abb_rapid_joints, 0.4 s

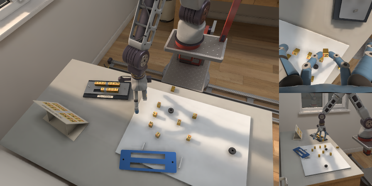R joints 13 30 113 0 37 144, 779 -116 87, 0 0 -100, -92 -38 0, 126, tips 18 -98 131, 18 104 128, -18 15 149, -18 -15 149. Torso joints 386. Camera 1184 109 758, -50 -29 -82, -39 92 -8
MoveAbsJ [13.4,29.7,113.4,-0.1,37.2,144.4], vmax, fine, tool0;
g_MoveTo 126.1;
Set_thumb [18.4,-98.3,130.6];
Set_index [18.4,103.6,128.0];
Set_middle [-18.4,14.6,149.3];
Set_ring [-18.4,-14.8,149.3];
Set_torso [386.3];

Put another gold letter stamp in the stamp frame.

MoveAbsJ [23.1,33.2,106.6,-0.9,40.1,136.2], vmax, fine, tool0;
Set_index [18.4,103.5,128.6];
Set_middle [-18.4,3.3,146.1];
Set_ring [-18.4,-3.1,145.5];
